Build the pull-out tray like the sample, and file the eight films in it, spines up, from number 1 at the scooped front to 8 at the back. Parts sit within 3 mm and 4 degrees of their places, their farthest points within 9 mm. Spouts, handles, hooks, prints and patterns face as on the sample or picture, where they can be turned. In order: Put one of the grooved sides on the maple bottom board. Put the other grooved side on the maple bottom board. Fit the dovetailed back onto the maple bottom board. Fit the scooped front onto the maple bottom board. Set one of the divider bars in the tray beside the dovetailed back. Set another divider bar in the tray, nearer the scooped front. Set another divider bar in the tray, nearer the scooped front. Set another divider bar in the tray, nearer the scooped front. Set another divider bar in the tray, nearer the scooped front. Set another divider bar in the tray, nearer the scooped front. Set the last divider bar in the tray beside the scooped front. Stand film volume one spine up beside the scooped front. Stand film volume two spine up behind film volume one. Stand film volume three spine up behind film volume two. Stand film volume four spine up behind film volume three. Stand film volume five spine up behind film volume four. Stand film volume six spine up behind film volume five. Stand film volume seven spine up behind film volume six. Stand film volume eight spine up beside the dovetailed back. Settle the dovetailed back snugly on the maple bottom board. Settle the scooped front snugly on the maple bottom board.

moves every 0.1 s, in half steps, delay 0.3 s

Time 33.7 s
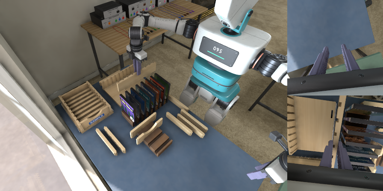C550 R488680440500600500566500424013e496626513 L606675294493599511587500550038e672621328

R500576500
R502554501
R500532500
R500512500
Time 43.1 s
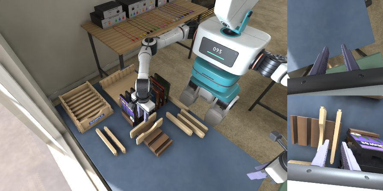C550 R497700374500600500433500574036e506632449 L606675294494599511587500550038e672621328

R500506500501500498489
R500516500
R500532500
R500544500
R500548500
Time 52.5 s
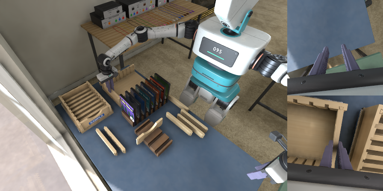C550 R440716441499600500425500434013e494638493 L606675294494599511587500550038e672621328

hold
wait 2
R500490500
R502474501
R500448500
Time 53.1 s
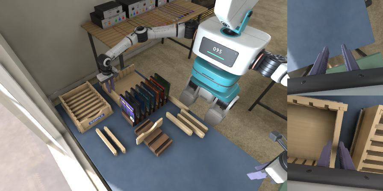C550 R440716441499600500425500434021e494638493 L606675294494599511587500550038e672621328

R501426498500498500515
R508410491500492500500
R517402482501486498500
R528402470501478498500
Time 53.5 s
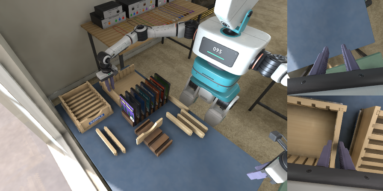C550 R440708441499600500425500434021e493634494 L606675294494599511587500550038e672621328

R537410460500472500500
R547426450500466500500
R554444440501464498500
R557468435501464498500
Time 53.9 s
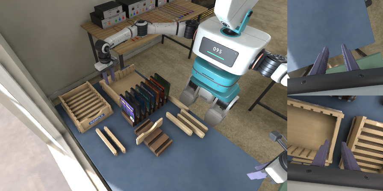C550 R445686436499600500435499424036e493625493 L606675294494599511587500550038e672621328

R558488433500464500500
R558498433498462499500
R559500436498462499500
R559502436500464500500
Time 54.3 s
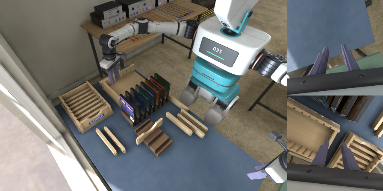C550 R457676422499600500458500409036e494622485 L606675294494599511587500550038e672621328

R558502433500464500500
R558500433501462498500
R559500436500462500500
R559500436498464499500
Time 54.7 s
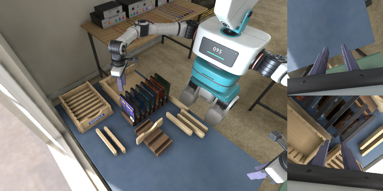C550 R470676408499600500486500401036e495622476 L606675294494599511587500550038e672621328

R557500435498464499500
R558504433500462500500
R560512434500462500500
R559532436500464500500
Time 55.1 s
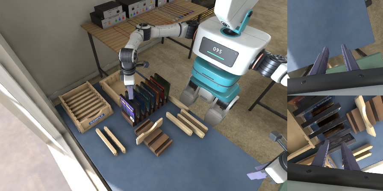C550 R483676393500600500515500401036e499622464 L606675294494599511587500550038e672621328

R555552438500466500500
R549570444500466500500
R545580449498468499500
R537578457497472501500
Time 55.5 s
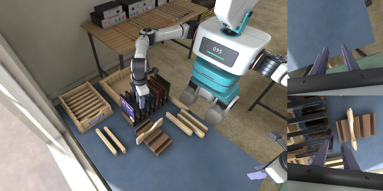C550 R496681378500600500542500409036e505624451 L606675294494599511587500550038e672621328

R528568466497476501500
R519548479500484500500
R511530488500490500500
R505514493
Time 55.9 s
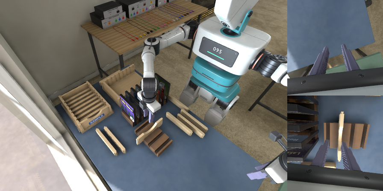C550 R505698368500600500562500422036e511632442 L606675294494599511587500550038e672621328

hold
hold
R499510502499500502488
R497522501
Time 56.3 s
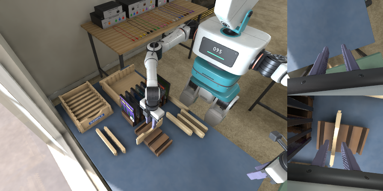C550 R507703365500600500567500426036e512634440 L606675294494599511587500550038e672621328

R498542499
R498556499
R500560500
R500556500
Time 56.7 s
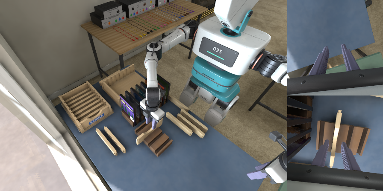C550 R507707365499600500567500426026e513637440 L606675294494599511587500550038e672621328

R500544500
R500528500
R500512500
hold
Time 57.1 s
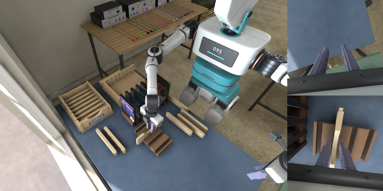C550 R507720366500600500567500426024e514643440 L606675294494599511587500550038e672621328

hold
R500500500498500499476
hold
hold
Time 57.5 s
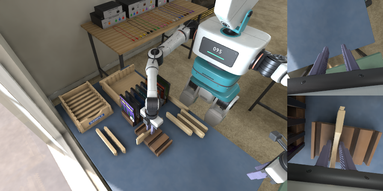C550 R507722365499600500567500426024e515644440 L606675294494599511587500550038e672621328

hold
R500500500
hold
hold
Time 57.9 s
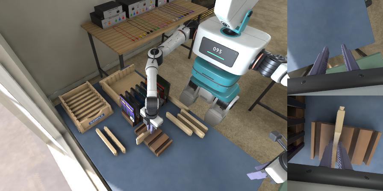C550 R507722365500600499567499426014e514644440 L606675294494599511587500550038e672621328

hold
R500490500
R500474500
R500450500
R500428500
R500410500
R501398503503502499500
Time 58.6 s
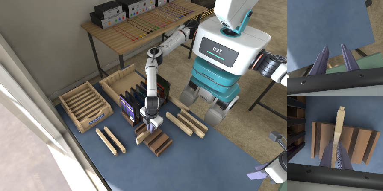C550 R507718365500600499567499426014e513641441 L606675294494599511587500550038e672621328

R499394512502506501500
R499398523500510500500
R493406542500516500500
R492416560500522500500
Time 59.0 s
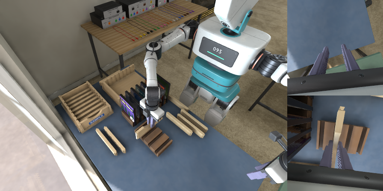C550 R507698366500600500566500425014e511630442 L606675294494599511587500550038e672621328

R491434576500530500500
R489452590501534498500
R488474596501536498500
R486490597500536500500
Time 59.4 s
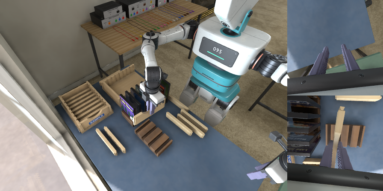C550 R506678377498600499555500416014e503621454 L606675294493599511587500550038e672621328

R487500600501536498500e471500594
R489502601501538498500e479500595
R488502599503538499500e486502595
R488502599503536499500
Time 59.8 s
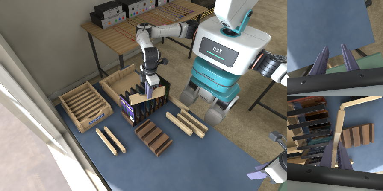C550 R503673398498600498530499405014e495621475 L606675294493599511587500550038e672621328

R488502599502536501500
R488502599500538500500
R487500600501538498500
R487500600503536499500
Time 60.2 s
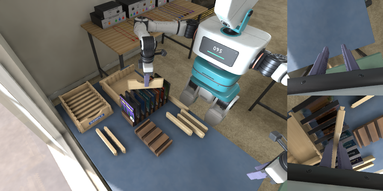C550 R501673420497600499502499400014e494621496 L606675294493599511587500550038e672621328

R488502599502536501500
R489500597502536501500
R488500599503536499500
R488500599503536499500
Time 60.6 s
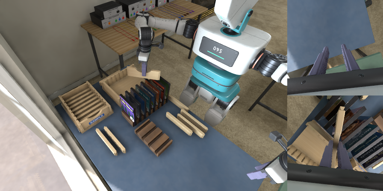C550 R498673442497600500474499403014e498624518 L606675294493599511587500550038e672621328

R488502599502536501500
R489506597502536501500
R489524590502534501500
R490546578502530501500
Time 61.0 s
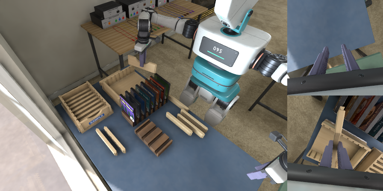C550 R495673464496600501448499415014e508626537 L606675294493599511587500550038e672621328

R492570558503522499500
R495588535500514500500
R498588518500508500500e519506518
R499576504e505506506
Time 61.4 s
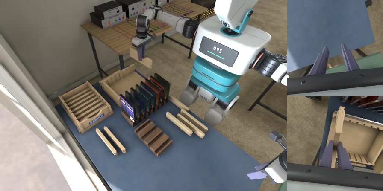C550 R493681483496600503428499430014e521628551 L606675294493599511587500550038e672621328

R500552500e499502502
R500530500
R500514500
hold
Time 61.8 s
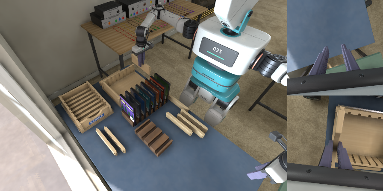C550 R493699486497600504425500434014e523629553 L606675294494599511587500550038e672621328

hold
hold
R500502500
R497506501501500503500
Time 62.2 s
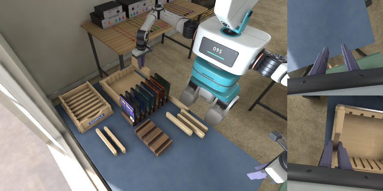C550 R492702486497600503425500434014e524629553 L606675294494599511587500550038e672621328

R497508501
R500508500
R503510499
R503510499
R501506498
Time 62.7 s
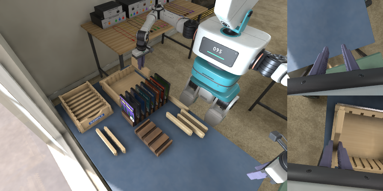C550 R492703486496600504425499434014e523629553 L606675294494599511587500550038e672621328

R501504498
R501506498499500497500
R501508498498500496500
R500512500495500497500
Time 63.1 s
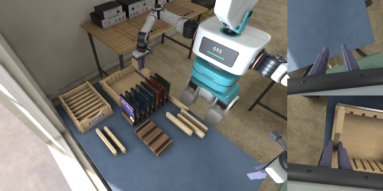C550 R492705486496600504425499434014e523629553 L606675294494599511587500550038e672621328

R499516502495500497500
R498516503
R498512503498500499500
hold
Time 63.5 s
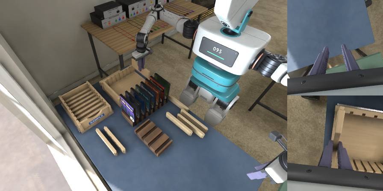C550 R492707486498600502425500434014e524629553 L606675294493599511587500550038e672621328

hold
R499518502
R499528502
R499544502
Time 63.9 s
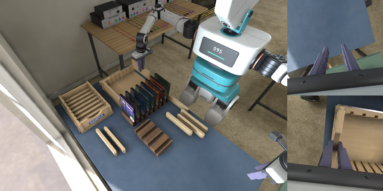C550 R492708486499600501425499434014e524629553 L606675294493599511587500550038e672621328

R499554502
R499560502
R499560502
R499550502
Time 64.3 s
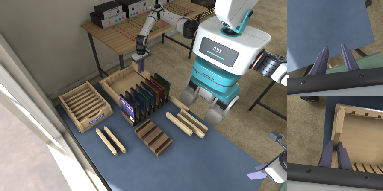C550 R492714486499600500425499434014e523629552 L606675294493599511587500550038e672621328

R499536502
R500524500
R500516500
hold
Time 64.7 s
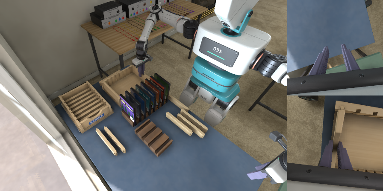C550 R492723486499600500425499434014e521629551 L606675294493599511587500550038e672621328

hold
R500508500
R500504500500500500510
R500502500500500500508
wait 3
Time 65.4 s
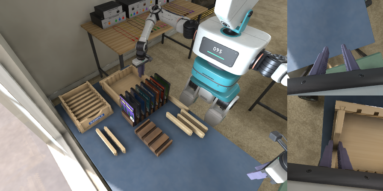C550 R492723486499600500425499434014e521630551 L606675294494599511587500550038e672621328

hold
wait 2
R500490500
R500476500
R501454498
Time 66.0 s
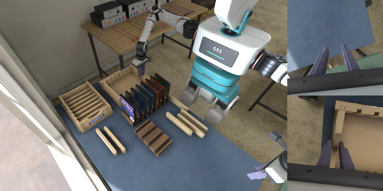C550 R492723486499600500425499434022e521629551 L606675294494599511587500550038e672621328

R503434495500500500517
R509418484
R516410472
R524412458501500498500
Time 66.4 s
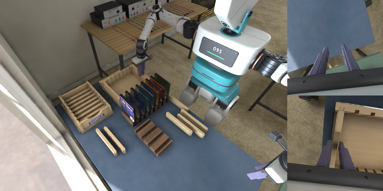C550 R492716486499600500425499434022e523629552 L606675294494599511587500550038e672621328

R532420447
R536426437
R539432432
R544444426e443484434 Le499500502
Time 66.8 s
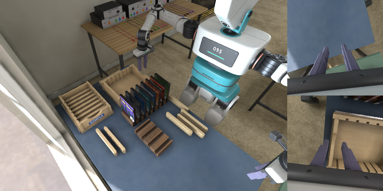C550 R497696479499600500425499434039e519629549 L606675294494599511587500550038e672621328

R546456420
R548472416
R553490413498498499500
R552498410
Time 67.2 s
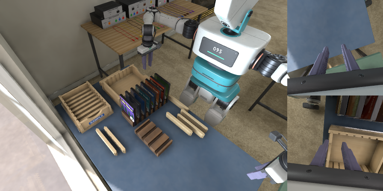C550 R506682463499600500425499434039e506626534 L606675294494599511587500550038e672621328

R552500410
R552500410
R552500410498498499500
R552500410e492484392
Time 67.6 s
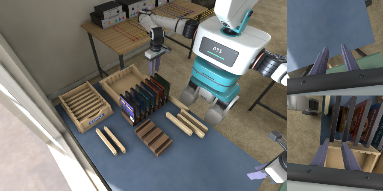C550 R517680444499600501426499433039e496623511 L606675294494599511587500550038e672621328

R552502410e502484392
R551512411e508494396
R549524415
R544540421
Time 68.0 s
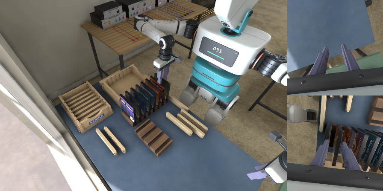C550 R529680423499600501426500433039e494620486 L606675294494599511587500550038e672621328

R541556426498498499500
R538568431
R537572436
R536574437
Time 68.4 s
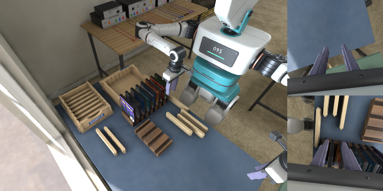C550 R539686405499600501426500433039e498623464 L606675294494599511587500550038e672621328

R533572438
R529566444
R525554454
R517538468
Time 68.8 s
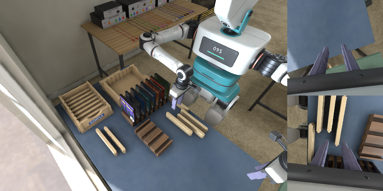C550 R548702391500600501426500432039e506631449 L606675294494599511587500550038e672621328

R510524482
R501510491
R499502497
R500500500
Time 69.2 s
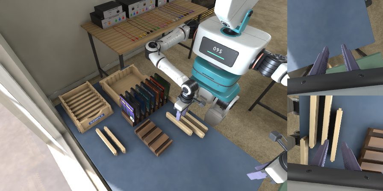C550 R553712382500600501427500432039e511636442 L606675294494599511587500550038e672621328

hold
R500502500498500499494
R500508500
R502516501
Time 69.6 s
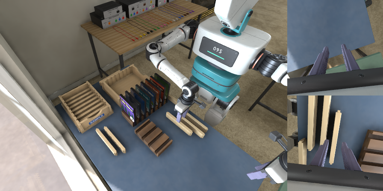C550 R553713381499600500427500432039e511636442 L606675294494599511587500550038e672621328

R502530501
R502542501
R500548500
R500546500
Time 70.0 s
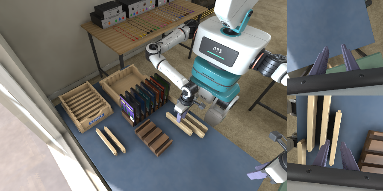C550 R553717381500600500427500432033e511639443 L606675294494599511587500550038e672621328

R500534500
R500520500
R498508499
hold
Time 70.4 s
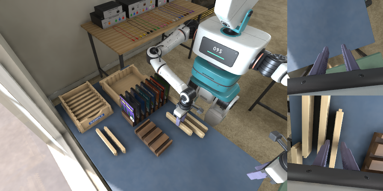C550 R554727381500600500427500432033e512644442 L606675294494599511587500550038e672621328

hold
R500500500500500500467
hold
hold
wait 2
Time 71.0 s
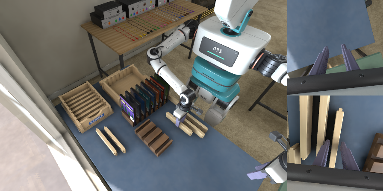C550 R553728381500600500427500432033e512644442 L606675294494599511587500550038e672621328

hold
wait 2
R502488501
R502472501
R498446499
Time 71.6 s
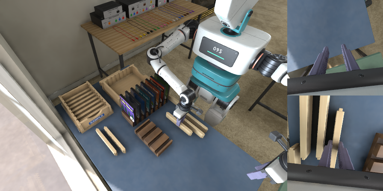C550 R553728381500600499427500432017e512644442 L606675294494599511587500550038e672621328

R498424499
R500406500
R501394503
R498390503
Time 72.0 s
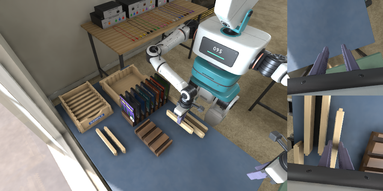C550 R553717381500600499427499432017e511638443 L606675294494599511587500550038e672621328

R494392505
R479396512
R464402521
R447414531
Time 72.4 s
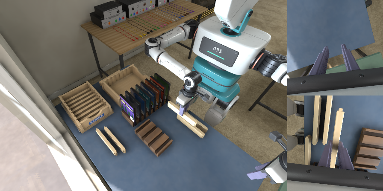C550 R553693382500600499427499432017e510626444 L606675294494599511587500550038e672621328

R434426540
R424444547
R416460551
R409478554e470490576
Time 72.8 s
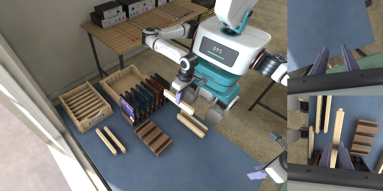C550 R542673388500600499427499432017e504617453 L606675294493599511587500550038e672621328

R407492557503502502500
R404500558
R405502556
R405500556502502501500
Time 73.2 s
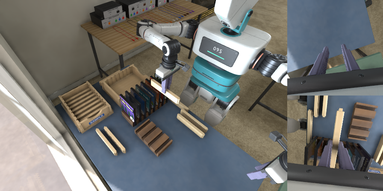C550 R522667400500600500426500432017e497615470 L606675294493599511587500550038e672621328

R405498556
R407500557503500502500
R407500557
R405500556502502504500
